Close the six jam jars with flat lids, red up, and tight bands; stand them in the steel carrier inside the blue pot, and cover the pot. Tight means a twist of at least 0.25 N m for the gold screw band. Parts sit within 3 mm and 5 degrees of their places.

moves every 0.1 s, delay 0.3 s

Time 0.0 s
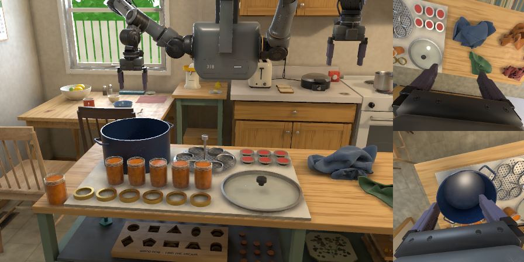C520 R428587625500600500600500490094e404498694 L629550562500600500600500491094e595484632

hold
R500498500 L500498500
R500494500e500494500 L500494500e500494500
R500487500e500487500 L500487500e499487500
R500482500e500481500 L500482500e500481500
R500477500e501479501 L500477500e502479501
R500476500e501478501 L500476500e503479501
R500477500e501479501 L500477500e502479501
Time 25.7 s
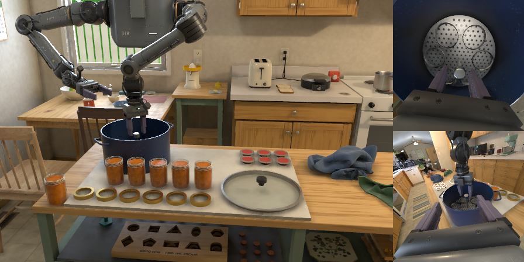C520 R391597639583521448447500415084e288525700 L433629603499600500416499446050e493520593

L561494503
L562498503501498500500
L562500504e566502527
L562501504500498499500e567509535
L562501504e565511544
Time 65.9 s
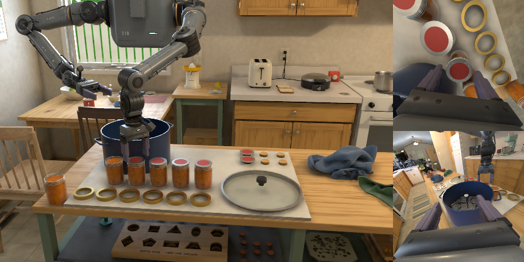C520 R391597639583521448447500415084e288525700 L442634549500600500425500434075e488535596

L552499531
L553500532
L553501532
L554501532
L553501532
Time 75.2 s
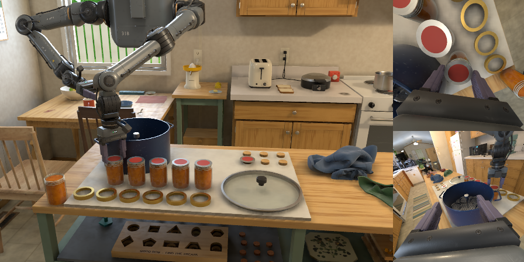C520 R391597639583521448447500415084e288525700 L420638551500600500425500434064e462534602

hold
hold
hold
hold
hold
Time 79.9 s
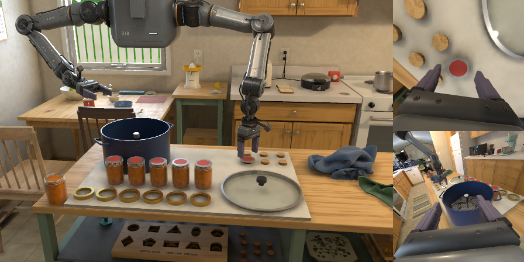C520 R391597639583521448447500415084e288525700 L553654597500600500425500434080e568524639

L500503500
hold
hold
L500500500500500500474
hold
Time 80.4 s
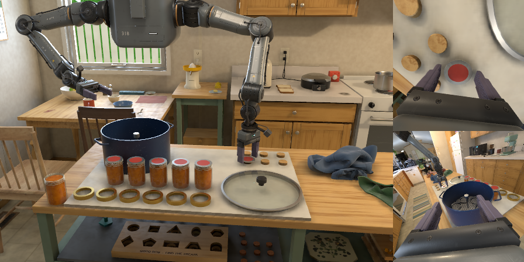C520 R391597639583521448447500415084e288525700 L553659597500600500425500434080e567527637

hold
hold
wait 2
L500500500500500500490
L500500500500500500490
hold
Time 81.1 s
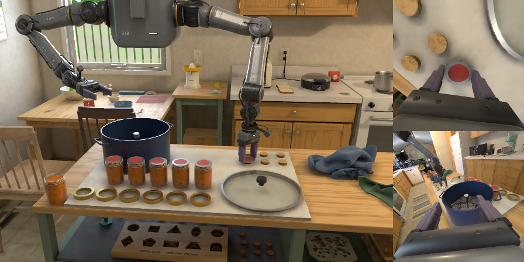C520 R391597639583521448447500415084e288525700 L553659597500600500425500434064e567527637

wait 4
L498497500
L494490501
L483477504
L469466506e509483511
L458460509e508483510
L452459510500500500500e505487506
L450458511e501490500
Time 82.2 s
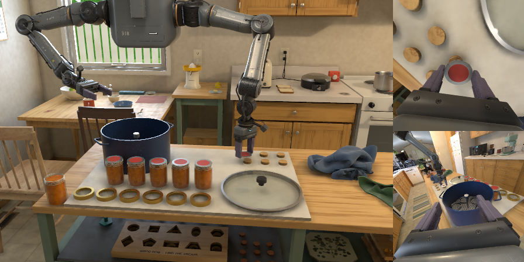C520 R391597639583521448447500415084e288525700 L547651598500600500425500434064e568524639

L450458511e498492494
L450458511e496493489
L449459511e489493479
L447461511
L445466511
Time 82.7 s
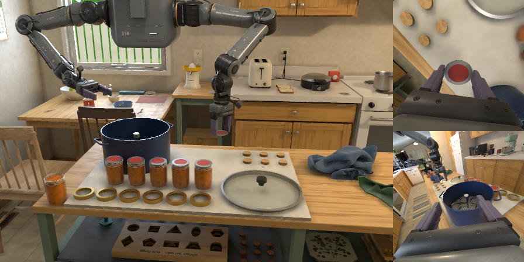C520 R391597639583521448447500415084e288525700 L518626604500600499425499434064e570517640

L442477513
L440487513e457500449
L440494513e449499449
L445498512e444495454
L458500510e453496468
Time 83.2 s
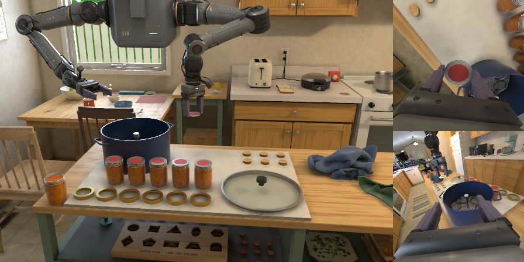C520 R391597639583521448447500415084e288525700 L490611610500600500425500434064e560515624

L472501506e469499481
L486500503
L495500501
hold
hold
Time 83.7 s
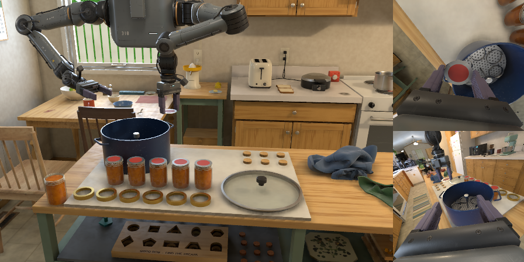C520 R391598639583521448447500415084e288525700 L467610615500600500425500434064e534513602

hold
B500499501
B501496505
B503490511
B505484517
B507479523
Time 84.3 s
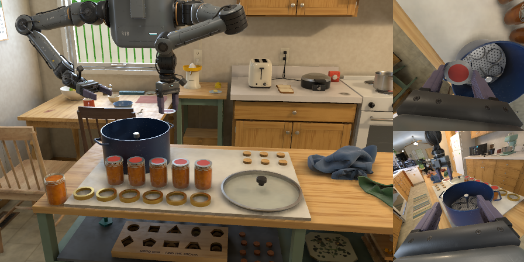C520 R391597639583521448447500415084e288525699 L467610615500600500425500434064e533514602

B509474528
B510469533
B512464538
B514460543
B515456548
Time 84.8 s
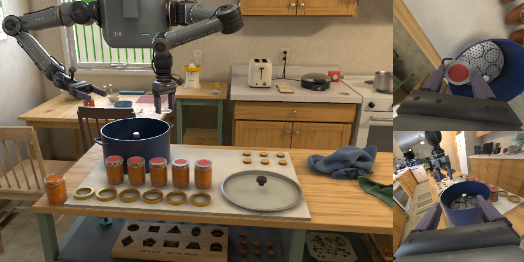C520 R384597633587521455454500411084e278525687 L462610615500600500431500428064e530514607

B517452552
B518448555
B520445559
B521442563
B522440566
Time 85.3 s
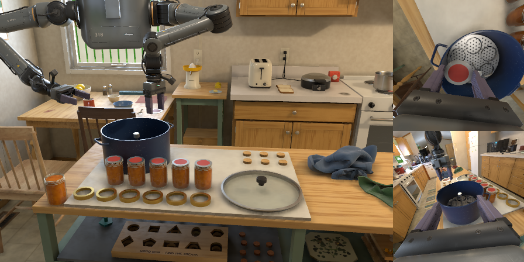C520 R371597619594521472471500404084e258525654 L451610616500600500445500416064e520514619

B523438568
B524436570
B524434572
B525433573
B525432573
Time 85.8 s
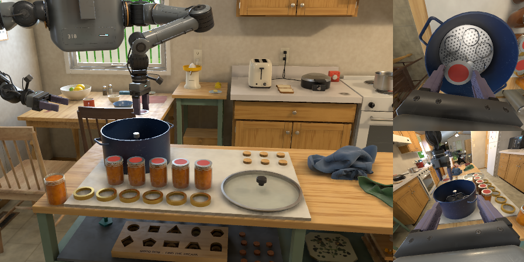C520 R358597595598521496496500400084e240525603 L436610612500600500468500405064e503514633

B525432573
B525432574
B525433573
B525434572
B524435570
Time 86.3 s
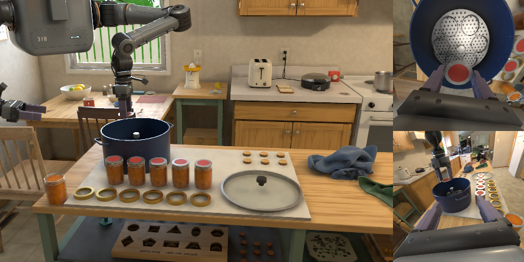C520 R351597566595521524524500403084e236525540 L421610604500600500496500400064e479514642

B523437569
B522440566
B521442563
B520444560
B519447557
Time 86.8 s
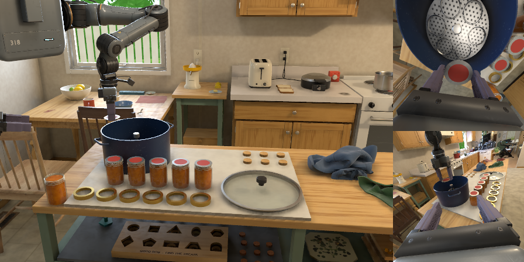C520 R353597534584521551552500415084e253525470 L408610591500600500526500403064e450514645

B517451553
B516455548
B514460544
B512464540
B510468534
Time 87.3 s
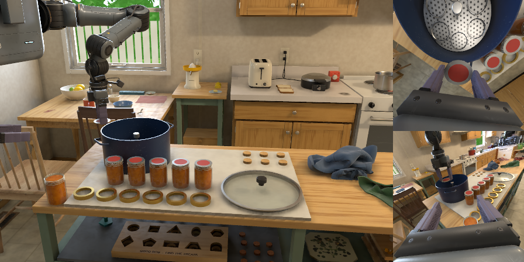C520 R359597514572521566568500426084e271525435 L403610581500600500544500410064e434514642

B509473529
B507478524
B505483518
B504488512
B502494507
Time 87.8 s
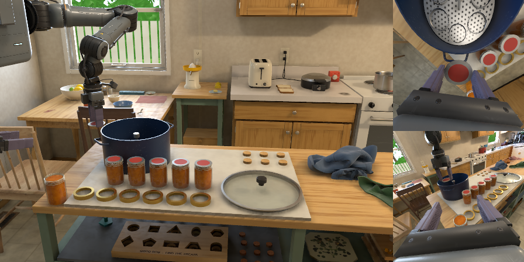C520 R366597501562521575577500436084e291525409 L400610573500600500556500417064e422514638

hold
hold
hold
hold
hold
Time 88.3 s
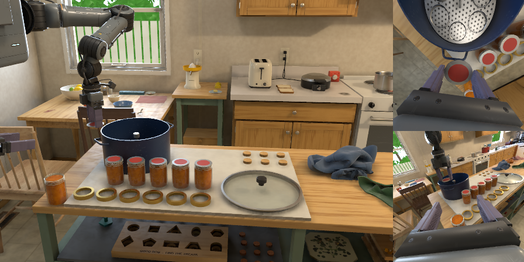C520 R368597498560521578579500439084e297525402 L399610572500600500559500419064e419514636

R498504501500501500500 L498500495
R495510502500502500500 L494502488e507495481
R489522505500505500500 L486507474e513496461
R484534507500508500500 L480513459e514506442
R480542508500512500500 L474521450
R479546508500515500500 L473526446
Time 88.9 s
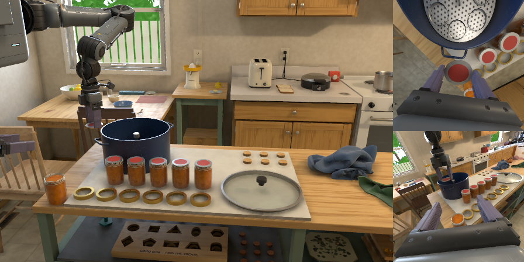C520 R367600499561521577578500438084e297527403 L398610569500600500559500419064e420513633

R478547509500517500500 L471529446
R478547509500517500500 L472529446
R478546508499515501500 L474529448
R479543508499513501500 L477528454e480523450
R483534507500509500500 L484524468
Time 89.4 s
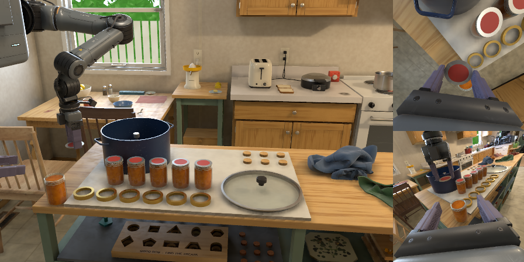C520 R356622503577520560561500421084e292550413 L385622542500600500559500419064e424524597

R488524505500505500500 L491517482
R495513502 L497509492
R499505501 L500504498
R500501500
R500500500
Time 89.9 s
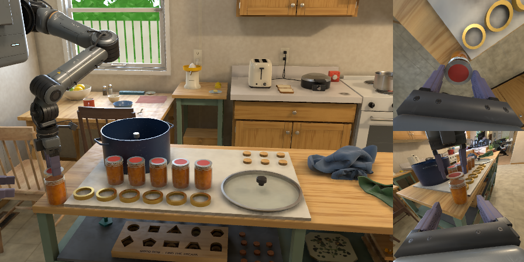C520 R346643507588520543544500410084e283569431 L374636521500600500559500419064e415536574

hold
R500500500500501500500
hold
hold
L500502500
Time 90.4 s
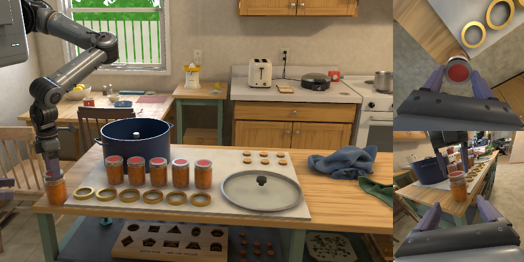C520 R345644507588521543544500410084e283569432 L374637521500600500559500419064e414536573

L500505501
L500507501
L500508501
L500506500
L500503500
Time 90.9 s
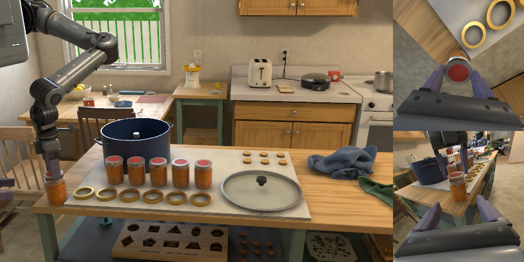C520 R345644507588521542543500410084e282569432 L374638521500600500559500419064e414537574

L500501500
hold
hold
L500500500500500500511
hold
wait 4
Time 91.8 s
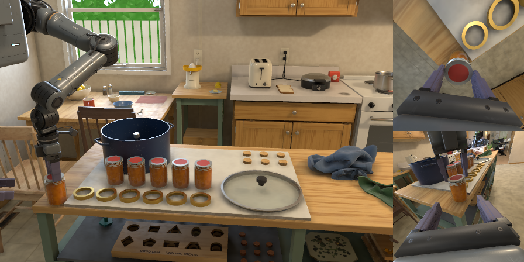C520 R345644507588521542543500410084e282569432 L374641521500600500559500419064e414539574

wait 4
L500500499
hold
hold
hold
L500495500
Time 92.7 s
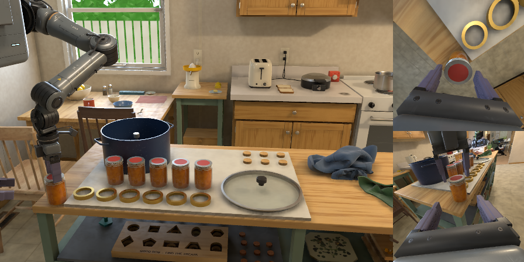C520 R345644507588521542543500410084e282569432 L374641521500600500559500419075e414539574

L502489501500500500510
L511483503500501500500
L523482507
L536494510501502500500
L542511512501503500500
L537528510500503500500e504504516
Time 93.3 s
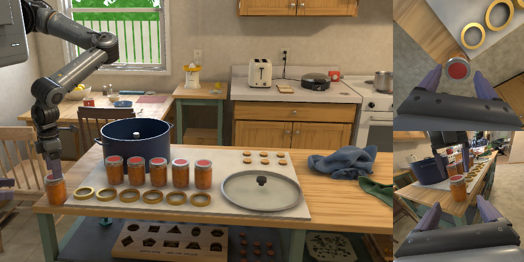C520 R345644507588521542543500410084e282569432 L376636521500600500558500419082e415536575

L526536508e499511508
L513533504
L504525501
L501514500
L500505500
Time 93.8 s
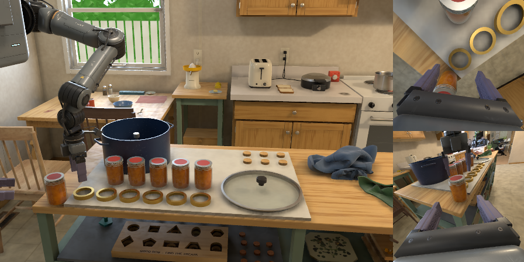C520 R346644507588521542543500410084e282570432 L395644527500600501555501416085e419535584

hold
L499500500500501500500
hold
hold
L500505499
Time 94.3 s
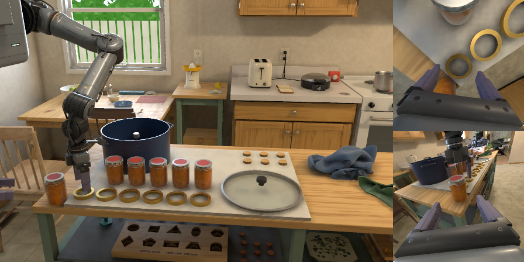C520 R345644507588521542543500410084e282569432 L396651527500600500555500416085e417539584

L501510499
R500500500 L500516500
L500519500
L500516500
L500510500499499499478
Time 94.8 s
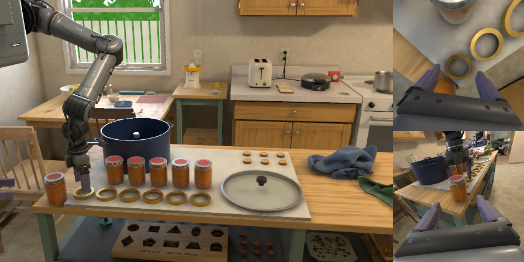C520 R345644507588521542543500410084e282570432 L396654527500600500554500416085e416541583

L500506501
L500504501
hold
hold
L500501500500500500490
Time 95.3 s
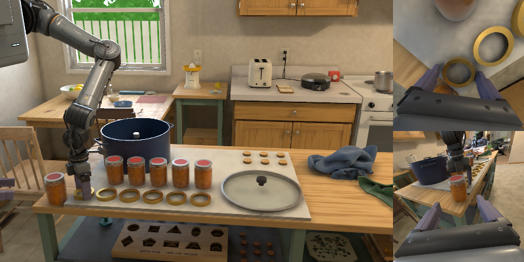C520 R345644507588521542543500410084e282570432 L396661527501600500555500416077e414545582

L500501500500500500490
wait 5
R502500501 L500497500
R507501503 L500492500
R516504508 L501479500
R525506512 L501467500e510478504
R531507515 L500458500500499500500e511474504
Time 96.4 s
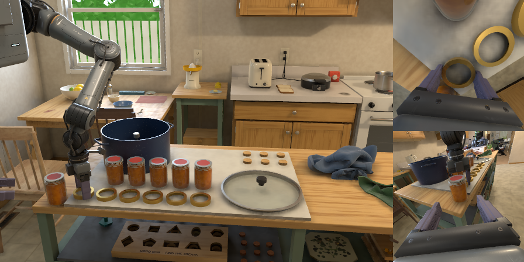C520 R346644507588521542543500410084e283570432 L396660527501600500555499416073e414545582

R533507515 L497456499500495501500e510475505
R526506512500499501500 L493462498500484501500
R518505508 L488470496501471500500
R509503504 L481483494501460500500
R503501502 L478493494500453500500e495512494
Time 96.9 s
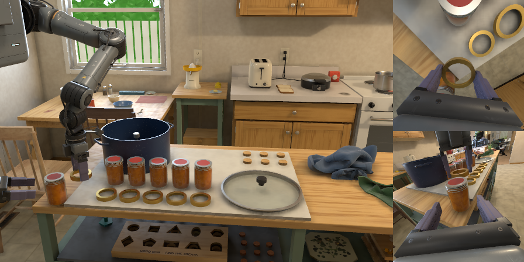C520 R361648515588520542543500410084e288576437 L395640527500600499560499420073e419534585

L477499494500450500500e495506488
L477500493500449501500e495501484
L478500494500449501500e495502486
L478500495500450500500e495500485
L481500495500457500500e494502486
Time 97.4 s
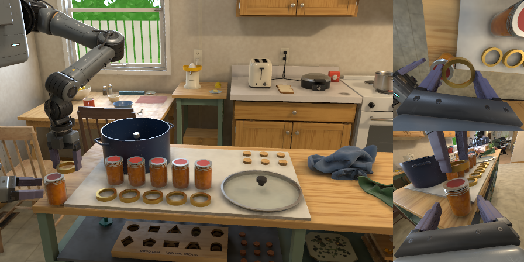C520 R365649516588521543544500410084e291578438 L385634524501600500600500490073e418536583

L486501495500467500500e495507493
L492504498500479500500e496509498
L496505499500490500500
L498504499
L500502500
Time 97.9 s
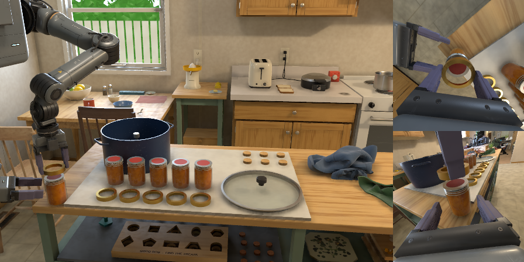C520 R365649516588521543544500410084e291577438 L375634521500600500577500563073e415538576

hold
L500501500
hold
L500500500
hold
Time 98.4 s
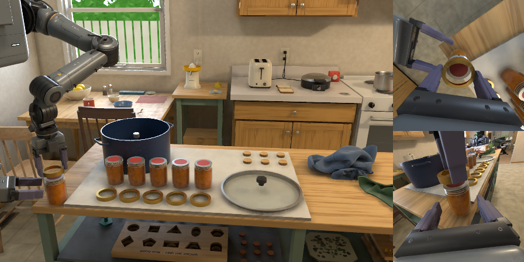C520 R365649516588521543544500410084e291577438 L374636521500600500574500567073e414540575

L501500500500499500500
L500500500
hold
R501500500
R503501502
R507502504
R515504507
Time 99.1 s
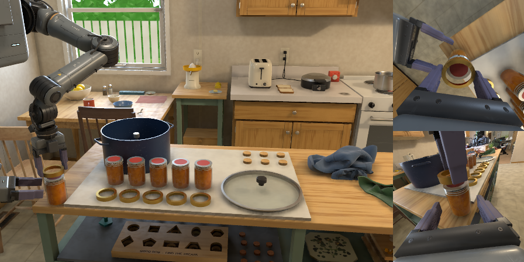C520 R365649516588521543544500410084e291577438 L374636521500600500574500568073e414540575

R522505509
R522504510
R517504508
R512503505500501500500
R508502504500501499473
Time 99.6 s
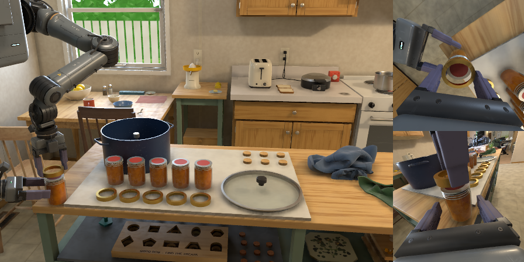C520 R371650519588521543544500410084e294580441 L374636521500600500574500568073e414540575

R504501503
R502500501
R501500500
R501500500500500501460
R501500500500500500490
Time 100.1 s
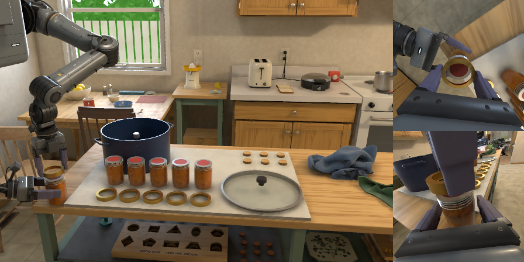C520 R377652522589520542543500410082e297583445 L374636521500600500574500568073e414540575

R500500500500500500490
R500500500500500500490
hold
hold
hold
